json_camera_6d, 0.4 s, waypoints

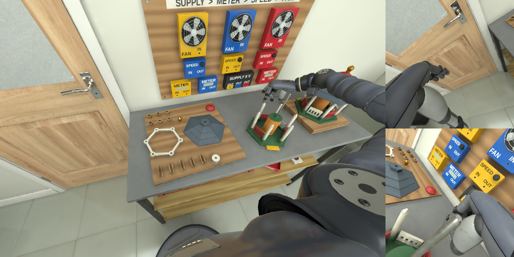R 358 -141 707, -29 54 79, -77 -62 13, 0, tips 21 44 80, 17 47 124, 6 44 75, -10 40 66, -22 39 59. L -462 93 293, 0 65 76, 41 69 -59, 96, tips 15 12 123, 21 -106 124, 4 -106 125, -13 -107 122, -28 -104 102. Base. Camera 595, 0 -65 -76
{"right": {"position": [0.358, -0.141, 0.707], "rotation": [-0.560, 0.573, -0.598, -0.774, -0.618, 0.133], "gripper": 0.000, "thumb": [0.021, 0.044, 0.080], "index": [0.017, 0.047, 0.124], "middle": [0.006, 0.044, 0.075], "ring": [-0.010, 0.040, 0.066], "little": [-0.022, 0.039, 0.059]}, "left": {"position": [-0.462, 0.093, 0.293], "rotation": [0.911, -0.312, 0.268, 0.411, 0.690, -0.595], "gripper": 0.096, "thumb": [0.015, 0.012, 0.123], "index": [0.021, -0.106, 0.124], "middle": [0.004, -0.106, 0.125], "ring": [-0.013, -0.107, 0.122], "little": [-0.028, -0.104, 0.102]}, "base": [0.000, 0.000, 0.000]}

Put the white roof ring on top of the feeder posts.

{"right": {"position": [0.318, -0.147, 0.700], "rotation": [-0.555, 0.582, -0.594, -0.786, -0.600, 0.147], "gripper": 0.000, "thumb": [0.022, 0.044, 0.081], "index": [0.017, 0.049, 0.125], "middle": [0.006, 0.043, 0.075], "ring": [-0.010, 0.039, 0.067], "little": [-0.022, 0.039, 0.059]}, "left": {"position": [-0.462, 0.094, 0.293], "rotation": [0.911, -0.313, 0.268, 0.412, 0.691, -0.595], "gripper": 0.096, "thumb": [0.015, 0.012, 0.123], "index": [0.021, -0.106, 0.124], "middle": [0.004, -0.106, 0.125], "ring": [-0.013, -0.107, 0.122], "little": [-0.028, -0.104, 0.102]}, "base": [-0.001, 0.000, -0.001]}
